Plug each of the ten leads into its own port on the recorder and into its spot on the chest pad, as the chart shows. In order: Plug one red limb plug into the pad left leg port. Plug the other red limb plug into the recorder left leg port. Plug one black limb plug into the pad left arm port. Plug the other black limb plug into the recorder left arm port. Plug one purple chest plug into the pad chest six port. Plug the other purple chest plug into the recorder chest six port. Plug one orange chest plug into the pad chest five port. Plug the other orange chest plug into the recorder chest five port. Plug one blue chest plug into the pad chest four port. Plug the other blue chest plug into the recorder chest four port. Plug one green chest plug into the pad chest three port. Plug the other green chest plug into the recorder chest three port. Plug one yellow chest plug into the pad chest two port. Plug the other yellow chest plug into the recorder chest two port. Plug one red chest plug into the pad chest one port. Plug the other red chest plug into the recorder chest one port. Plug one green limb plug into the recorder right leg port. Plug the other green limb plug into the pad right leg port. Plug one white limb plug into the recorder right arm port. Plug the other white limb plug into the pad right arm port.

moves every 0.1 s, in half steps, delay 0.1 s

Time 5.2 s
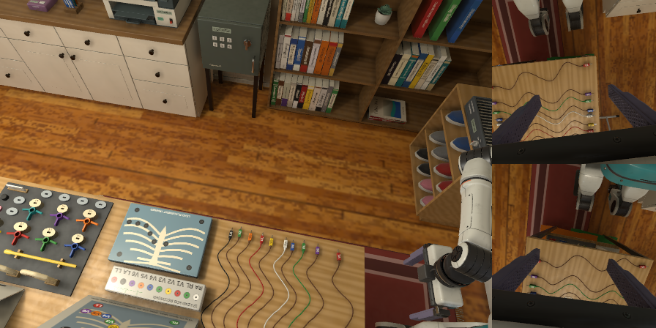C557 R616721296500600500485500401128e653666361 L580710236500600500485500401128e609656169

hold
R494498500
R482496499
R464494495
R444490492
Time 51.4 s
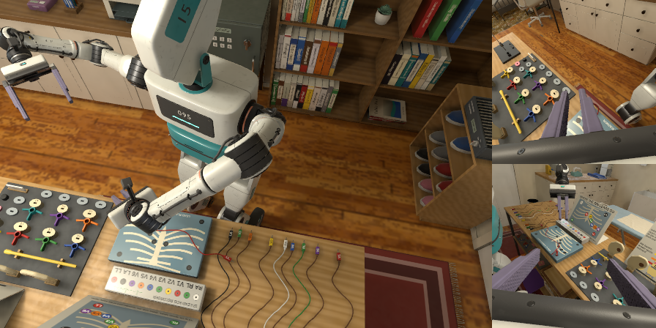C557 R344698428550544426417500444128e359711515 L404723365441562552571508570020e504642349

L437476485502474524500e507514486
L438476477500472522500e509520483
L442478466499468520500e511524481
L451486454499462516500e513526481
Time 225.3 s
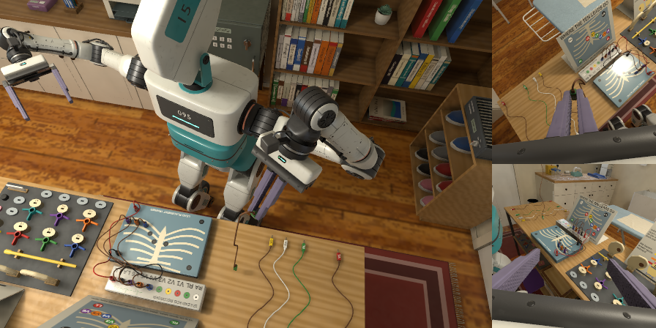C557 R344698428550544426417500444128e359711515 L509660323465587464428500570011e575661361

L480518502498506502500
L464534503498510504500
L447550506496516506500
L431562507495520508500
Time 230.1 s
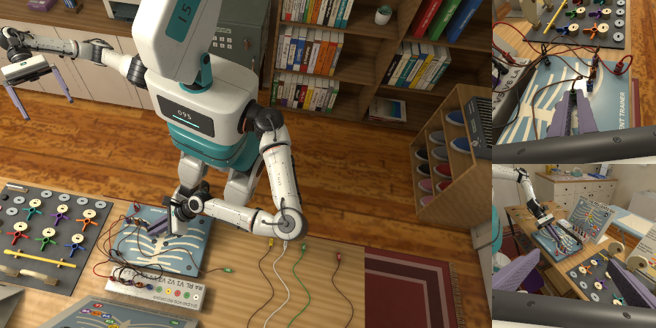C557 R344698428550544426417500444128e359711515 L420773353427567488483500599011e535704334

hold
L500508500
L500498500
L500496500
hold
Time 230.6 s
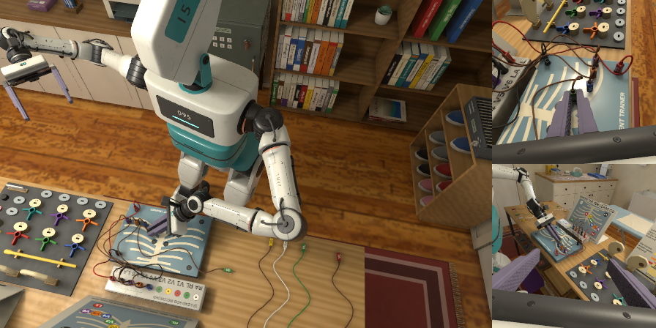C557 R343698428550544426417500444128e359711515 L420773353428569488483499599011e534703334

hold
hold
L500500500
L500502500500500500510
L500504500500500500509
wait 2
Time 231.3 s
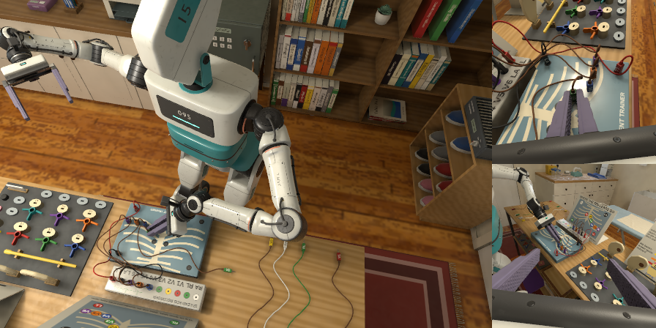C557 R344698428550544426417500444128e359711515 L420773353428569488483500599019e534703334

hold
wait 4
L504496500
L510490501
L518482501
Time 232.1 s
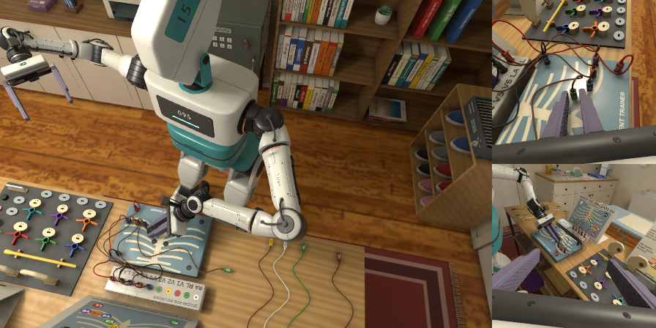C557 R344698428550544426417500444128e359711515 L420773353428569488483499599020e534703334

L524474504
L530468504e532472502
L534464507e534468505
L532452506e534464507
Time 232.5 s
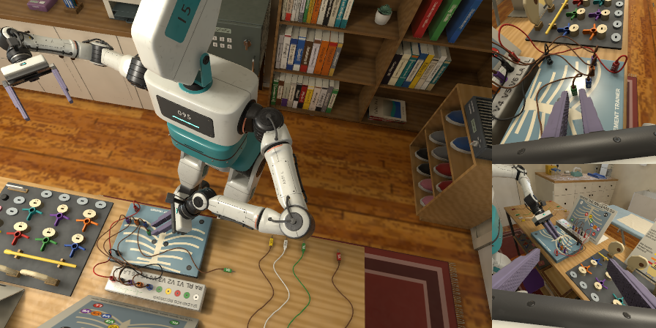C557 R344698428550544426417500444128e359711515 L425767354428569488483500599020e540700334

L530440504e536454507
L524426502e530448506
L520418501500500498500e527438510
L522424498500502494500
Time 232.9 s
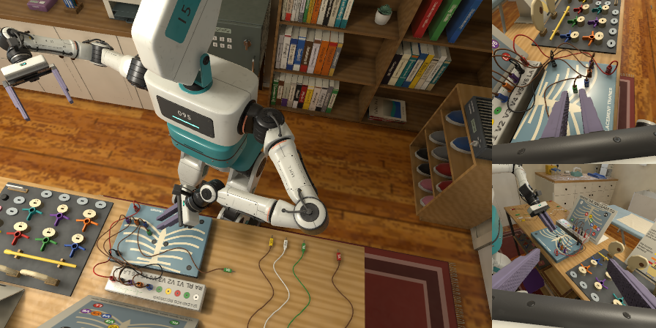C557 R344698428550544426417500444128e359711515 L432754355428569488483500599020e548690336

L527440492501504488500
L535466483503504480500
L542488477504506474500
L548504474504508468500
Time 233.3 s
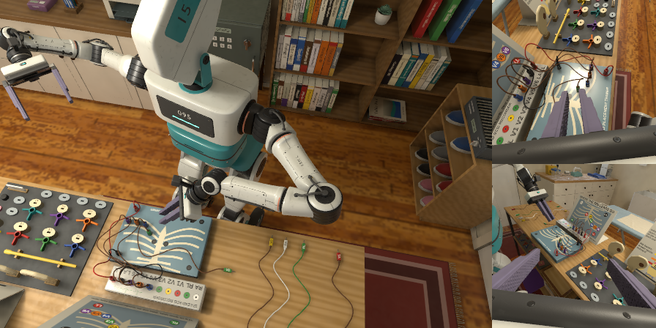C557 R344698428550544426417500444128e359711515 L438741353434575490485500599020e553677339

L552514472505508466500
L552516470505508464500e492474501
L553516468503508464500e484474499
L552514470503508464500
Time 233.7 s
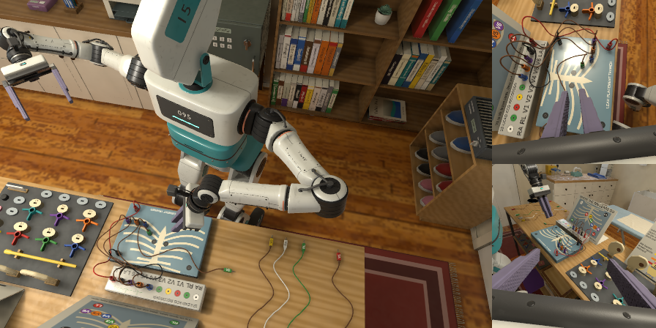C557 R344698428550544426417500444128e359711515 L449743347454589496491500600020e554671341

L554516470503508464500
L555516468501508466500
L552520470501508466500
L552522470501508464500
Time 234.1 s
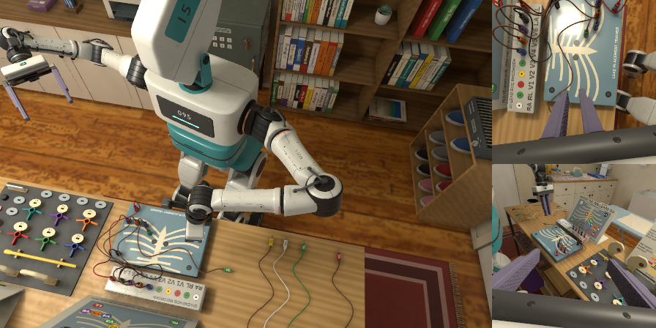C557 R344698428550544426417500444128e359711515 L461746340478598500497500600020e550668340

L550524470499510464500
L550526470497508466500e461488491
L550524470497508466500
L551522468497508466500
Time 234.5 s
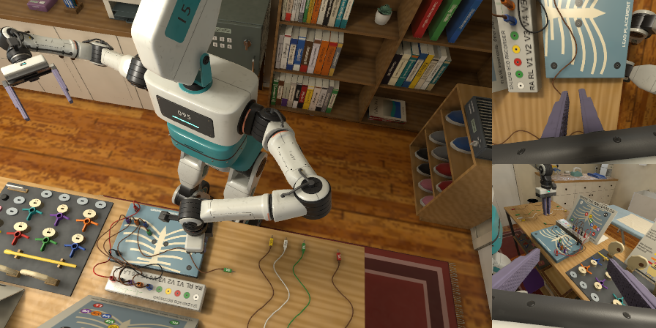C557 R344698428550544426417500444128e359711515 L472752333505600500504500600020e542667337

L551524468497508466500
L548526470497508466500
L544526471497508466500
L538528477495510465500
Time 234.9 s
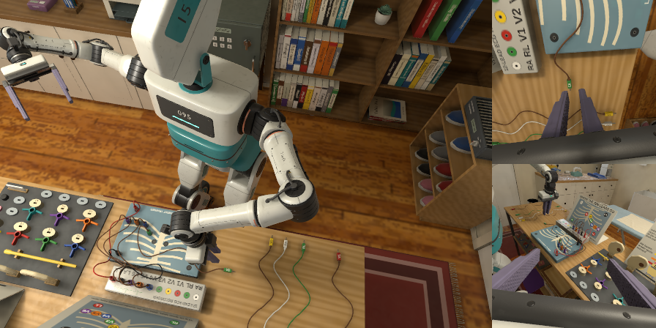C557 R344698428550544426417500444128e359711515 L483757326530595497510500600020e533667335

L529534484495510465500
L517536491494508469500
L508534495496506476500
L506526498497504484500
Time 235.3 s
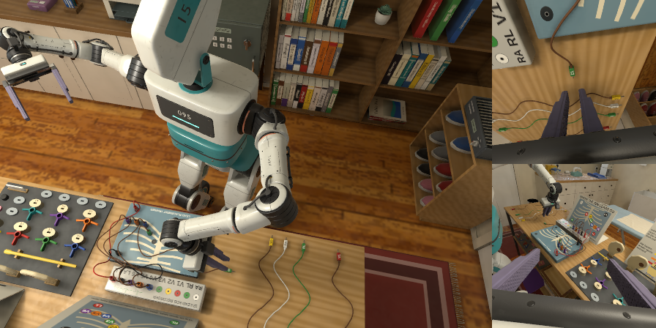C557 R344698428550544426417500444128e359711515 L489763323550586492516500599020e520671333

L504516498497502490500
L502508498
Le490496501
L498500500500500500500
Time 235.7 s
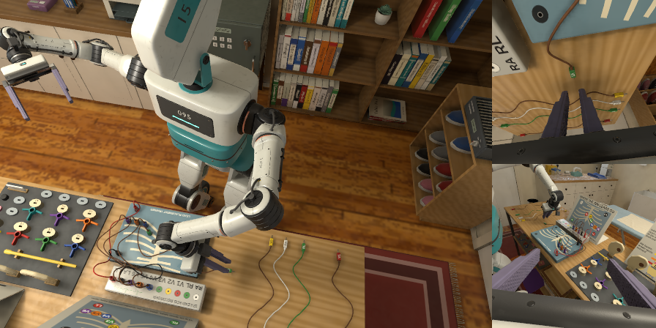C557 R344698428550544426417500444128e359711515 L491768322560579489518500598020e513675333

hold
hold
L502512502
L502526502500500502500
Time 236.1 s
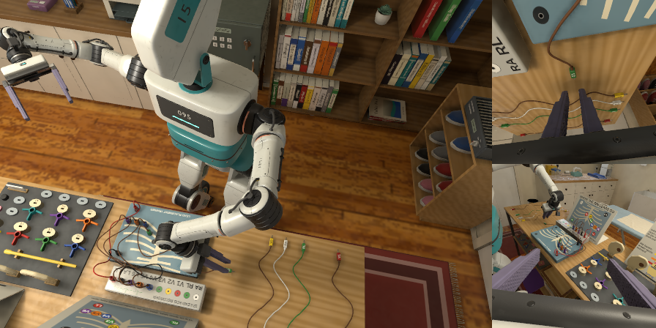C557 R344698428550544426417500444128e359711515 L490768322560579489518500598020e513674333

L502540502500498502500e504532494
L502548502502498502500e509546493
L502546502502498502500e500536496
L500536502e498524498
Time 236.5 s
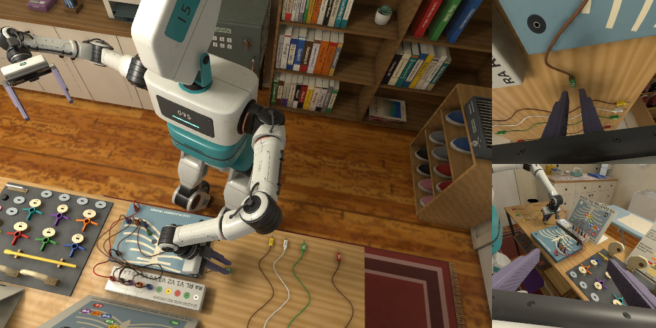C557 R344698428550544426417500444128e359711515 L491776323559580490517500598020e513681332

L498524502e494514500
L500514500e500506500
L500508500
hold
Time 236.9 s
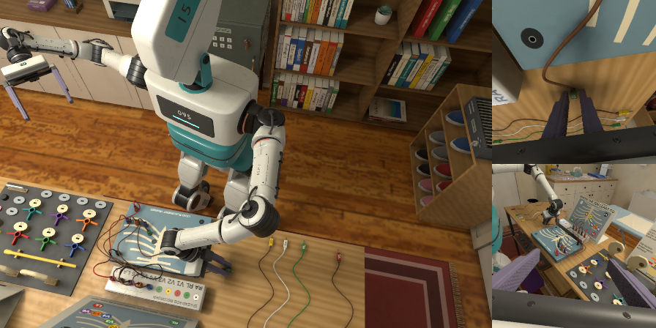C557 R344698428550544426417500444128e359711515 L491782323559580490517500599020e512685332

hold
L500500500500500500480
hold
hold
hold
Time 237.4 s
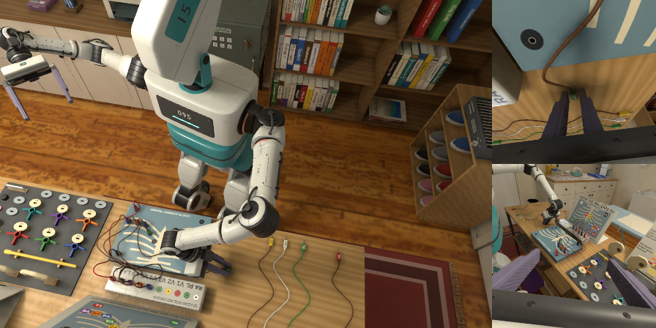C557 R344698428550544426417500444128e359711515 L491782323559580490517500599012e512685332

hold
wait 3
L500488500
L500474500
L496454498500500504500
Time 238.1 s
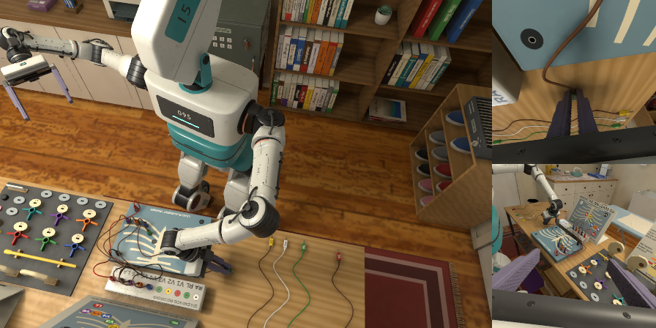C557 R344698428550544426417500444128e359711515 L491781323559580490517500599011e513684332

L490436497500500506500
L480422499503498512500
L470414496505496518500
L458410493504496524500
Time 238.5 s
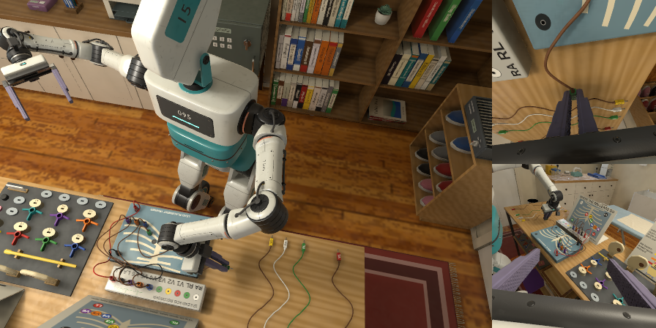C557 R344698428550544426417500444128e359711515 L488768322554584491517500599011e518676332

L450412494504496528500
L446412494506496531500e535458513
L446414492506496533500
L442416492504496532500
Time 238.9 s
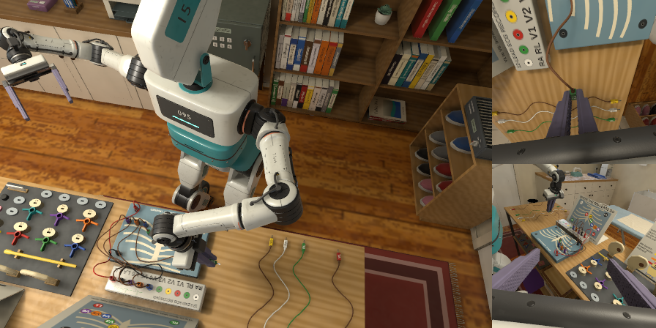C557 R344698428550544426417500444128e359711515 L478749321535593495514500599011e526667335

L436422495504496532500
L424434500504496532500
L413446504503496534500
L403458507503496534500
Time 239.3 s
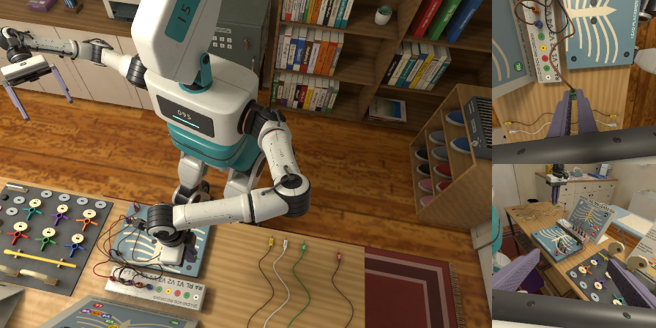C557 R344698428550544426417500444128e359711515 L464732320511599498511500599011e529662336

L397464508503496534500e476494500
L395468510502496532500
L397472510501496534500
L407494507501496534500
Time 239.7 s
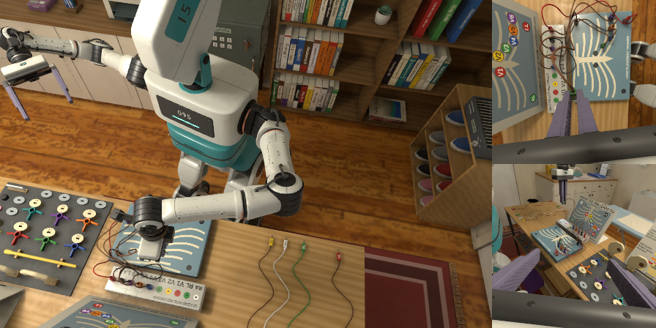C557 R344698428550544426417500444128e359711515 L442723322487599501508500600011e524661336

L420514502501496534500
L438540495501496534500
L461558487501496534500
L490562475501496534500
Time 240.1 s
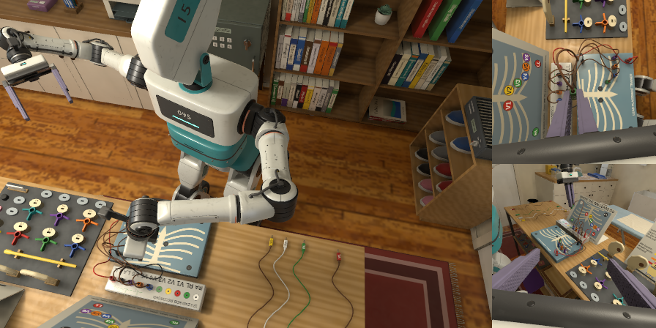C557 R344698428550544426417500444128e359711515 L424725323463593501505500600011e523667334

L515556463501496534500
L538546451502496532500
L552538446500498530500e589556515
L552536452500498526500e579546520
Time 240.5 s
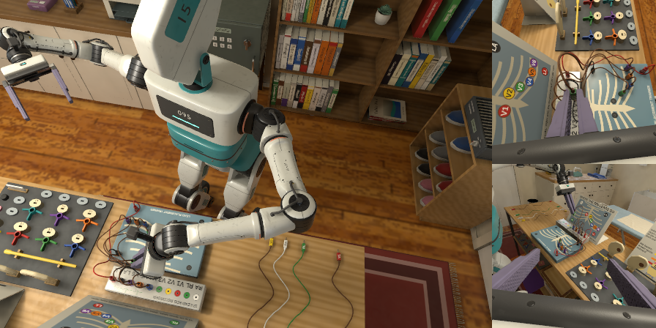C557 R344698428550544426417500444128e359711515 L425737315441581501501500600011e538680334

L543538463500498520500
L528542476501498512500
L515546487500498506500
L506550494
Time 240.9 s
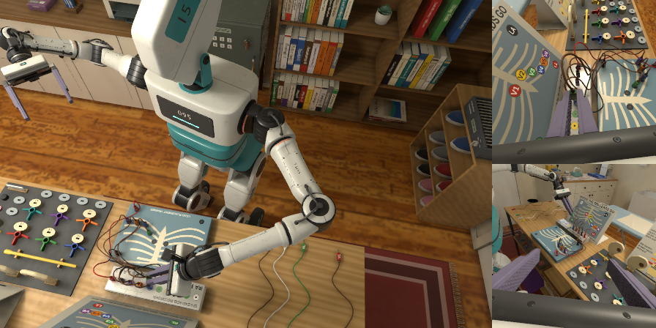C557 R344698428550544426417500444128e359711515 L435745307429570500500500600011e551690337

L504550498
L502544500500500500500
L502538500
L502528500
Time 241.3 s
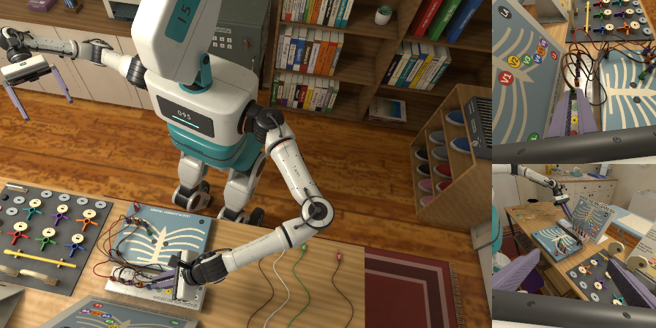C557 R344698428550544426417500444128e359711515 L436756306428569500500500600011e551695337

L502516500
L500508500
L500502500
hold
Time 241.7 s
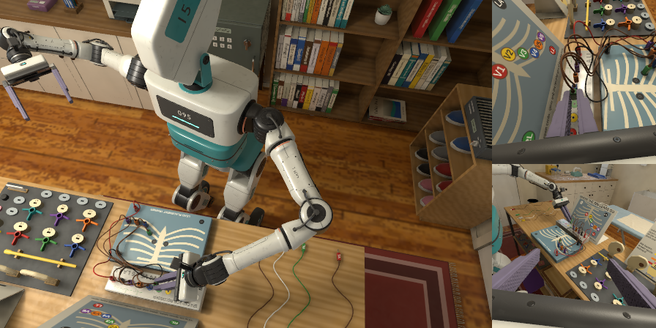C557 R344698428550544426417500444128e359711515 L436760306428569500500500600011e551696337

hold
L502504498500500502500
L504510496
L504516494
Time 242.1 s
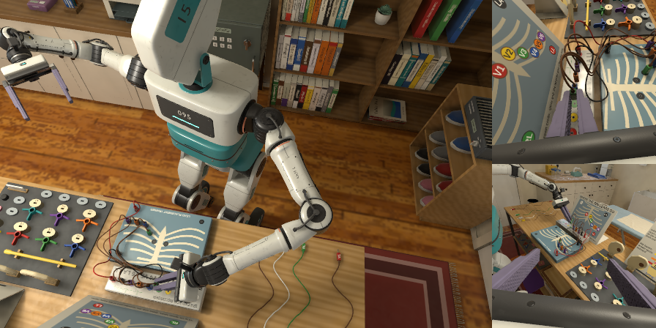C557 R344698428550544426417500444128e359711515 L436761306428569500500500600011e551697337

L504518496502500502500
L500516498
L498514500
L494514500
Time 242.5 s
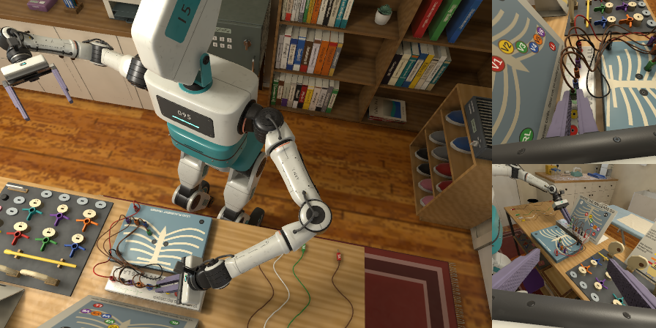C557 R344698428550544426417500444128e359711515 L437764305427568500500500600011e551699338

L496514500
L498516500
L500518500
L502522500
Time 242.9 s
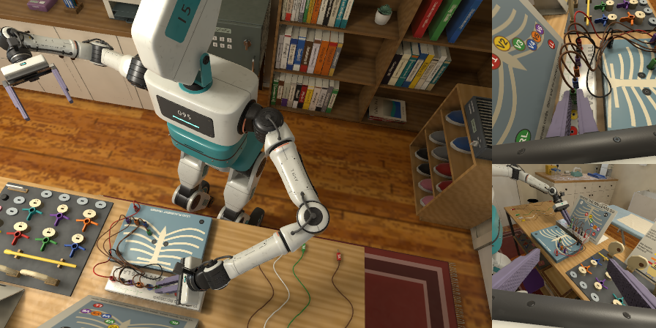C557 R344698428550544426417500444128e359711515 L436767305427568500500500600011e550701338

L502526500
L502524500
L502526500
hold
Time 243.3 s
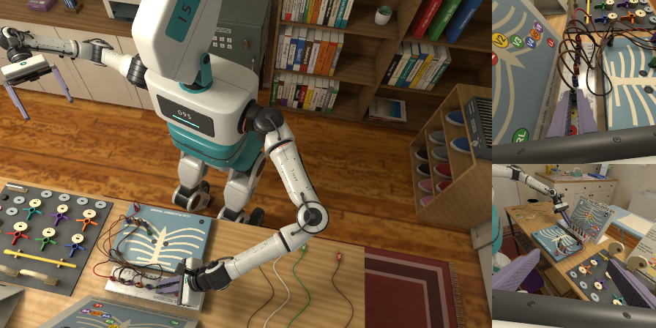C557 R344698428550544426417500444128e359711515 L436769305426567500500500600011e550702338

hold
L502506500
L502496500
L502494500
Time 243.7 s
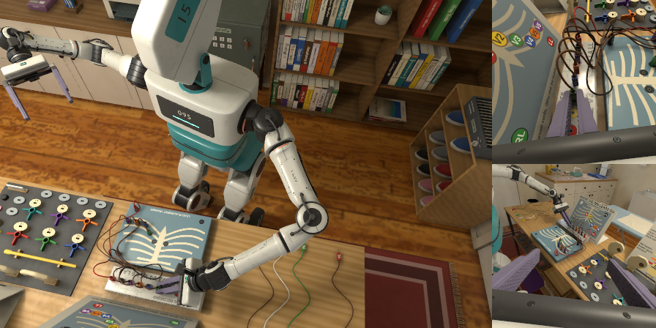C557 R344698428550544426417500444128e359711515 L436770305426568500500500600011e550702338

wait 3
L502498500
L502500500500500500510
L502500500500500500509
hold
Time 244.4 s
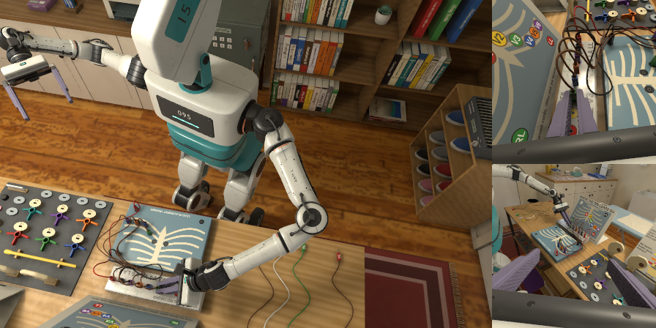C557 R344698428550544426417500444128e359711515 L436770305427568500500500600011e549702338

hold
L502500500
hold
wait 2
L504496500
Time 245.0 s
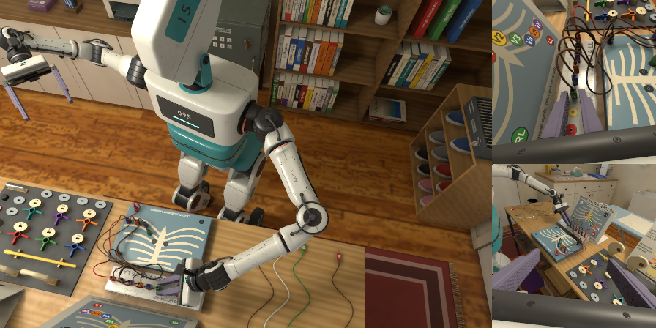C557 R344698428550544426417500444128e359711515 L436770305427568500500500600020e550702338

L510490499
L518482499
L526474500
L530466500e529476510
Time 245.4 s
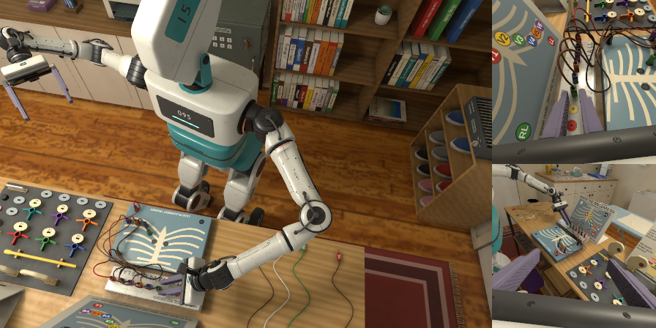C557 R344698428550544426417500444128e359711515 L439768305427568500500500600020e552701338

L534458501
L532448500
L528434500
L524422502500500498500
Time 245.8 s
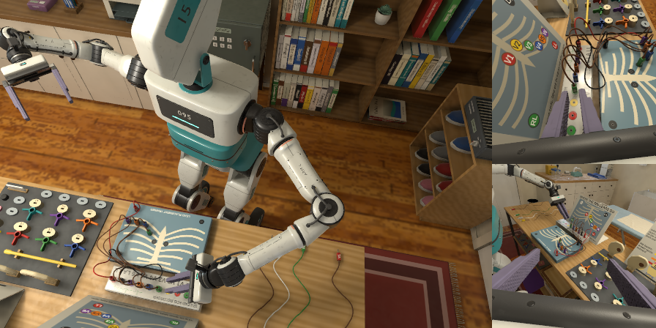C557 R344698428550544426417500444128e359711515 L446756305427568500500500600020e559696341

L522414502
L526426506500496494500
L533446511501490488500
L543472515501484482500
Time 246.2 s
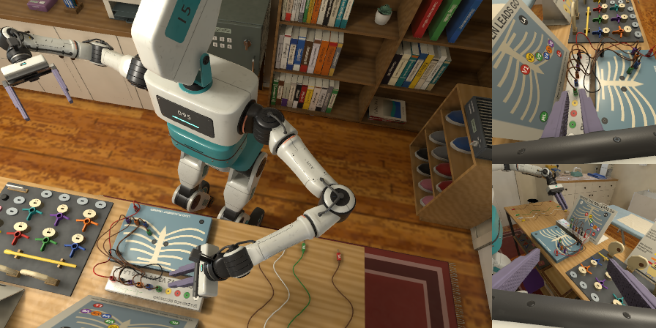C557 R344698428550544426417500444128e359711515 L452740306429571498497500600020e564690344

L553494520504480478500
L556508522504476474500
L558512522504476472500
L558510524506476472500
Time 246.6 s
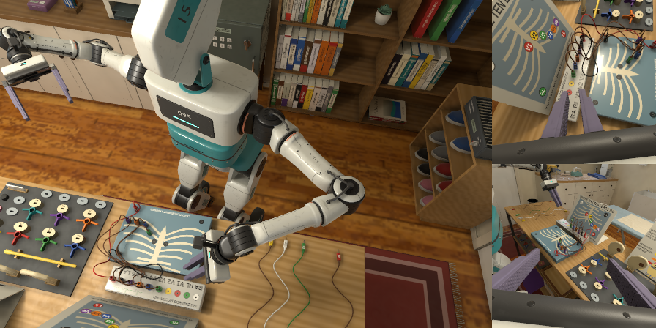C557 R344698428550544426417500444128e359711515 L464738310444582489480500598020e570686348

L560510527508476475500
L560512527510476475500e509486509
L560512529512476473500
L558510528512476473500
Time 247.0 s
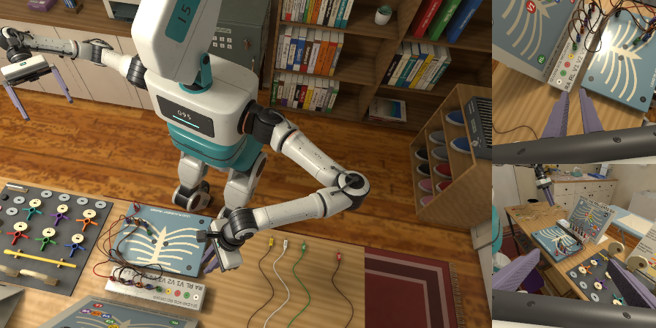C557 R344698428550544426417500444128e359711515 L477741316463592485463500593020e572683351

L558510528512476475500
L560510529514476477500
L560514531516476477500
L556518530516476477500
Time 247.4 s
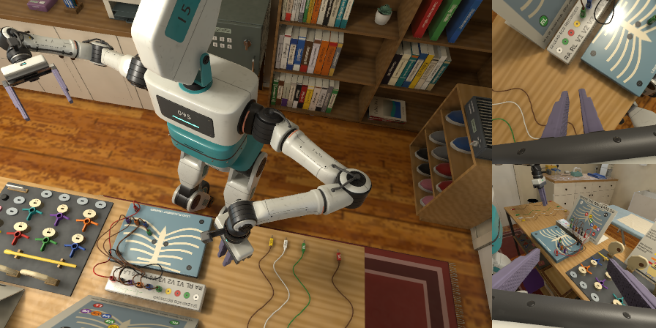C557 R344698428550544426417500444128e359711515 L490743322483598489446500584020e573682352

L556520530518476477500
L556524532518476477500
L554524532520476479500
L552522532520476479500
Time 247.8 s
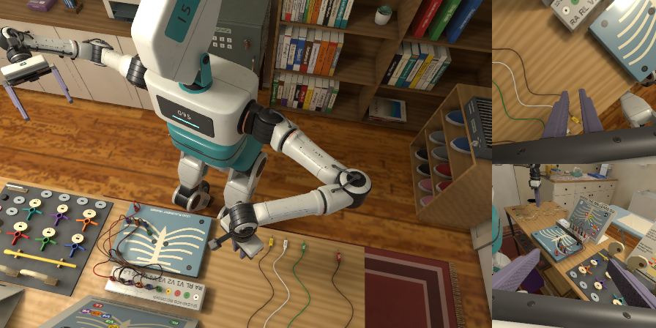C557 R344698428550544426417500444128e359711515 L502748329500600500431500573020e574683352

L552522532519476481500
L552524532521476482500
L554522532523476484500
L552520534523476486500
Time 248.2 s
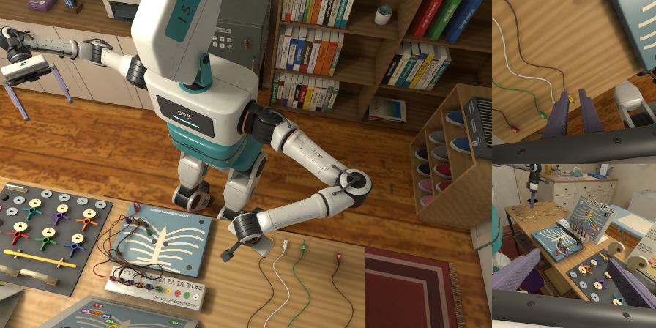C557 R344698428550544426417500444128e359711515 L514753336512598518419500558020e575684353

L550520534523476486500
L548522532523476486500
L546524530523476488500
Re500500500 L536530527525476490500e504502504
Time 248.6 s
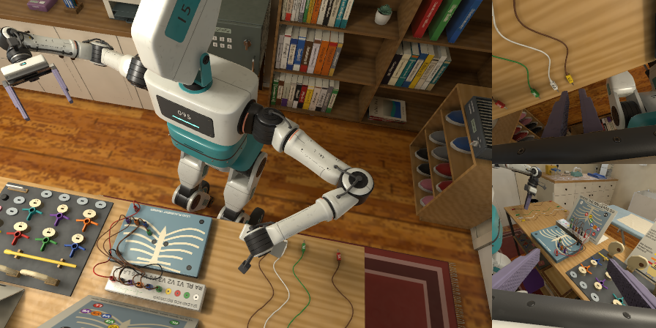C557 R344698428550544426417500444128e359711515 L525757343517591537409499542020e578687356

L526534522525476490500
L513536513523478492500
L505538510521482494500
L500530506512488495500
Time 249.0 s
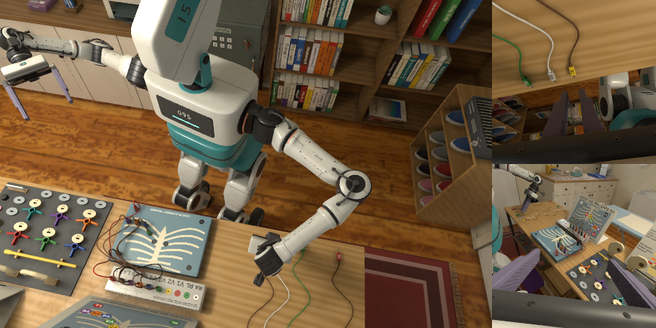C557 R344698428550544426417500444128e359711515 L530765347514582556403500525020e577688355

L500518502506492496500
L498508500504496500500
hold
hold
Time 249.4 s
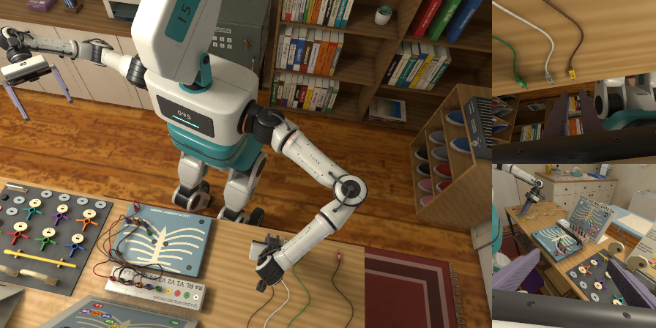C557 R344698428550544426417500444128e359711515 L529768348513578561402500520020e574689352

hold
L502512500502500498500
L502526500506498498500
L500540502510496497500
L500548502512496497500
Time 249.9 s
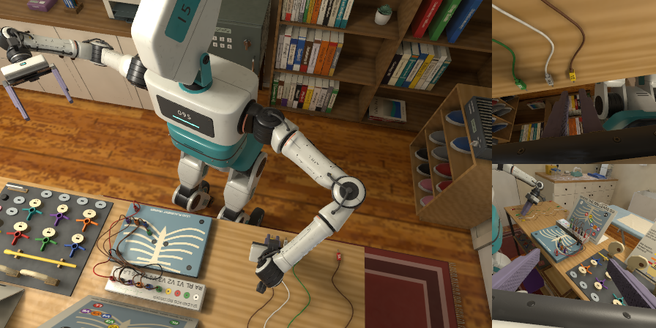C557 R344698428550544426417500444128e359711515 L530771348513576563402500520020e573690351

L500544502508498499500
L500534502
L500524500500500500500
L500516500
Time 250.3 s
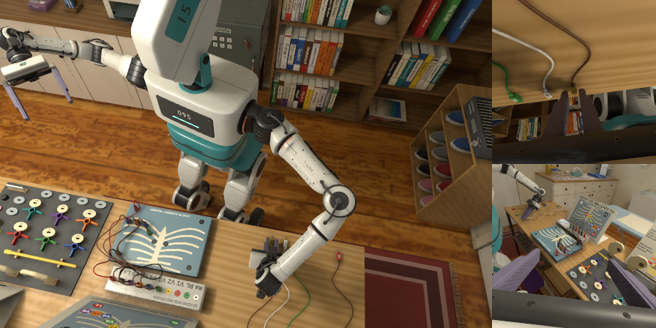C557 R344698428550544426417500444128e359711515 L530780349513572568402500518020e568694347

hold
hold
L500500498500500500480
hold
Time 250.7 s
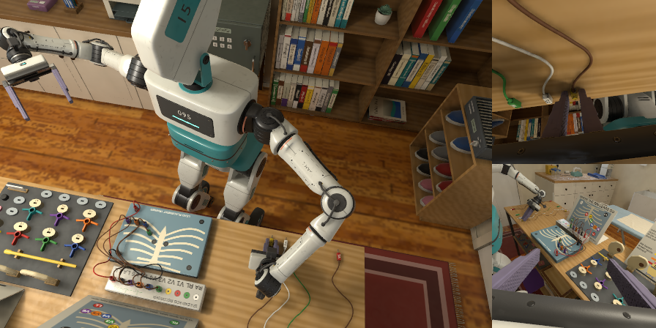C557 R344698428550544426417500444128e359711515 L530782349513572568402500518020e567695347

hold
hold
hold
hold
L500488502
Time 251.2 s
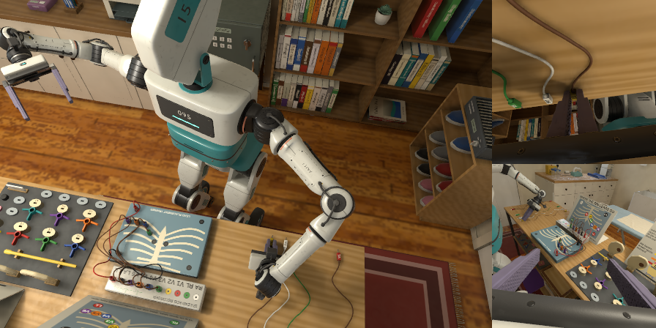C557 R344698428550544426417500444128e359711515 L530782348513572568402500518011e567695347

L502474506
L503454512
L503436516500500500500
L503422510496502502500
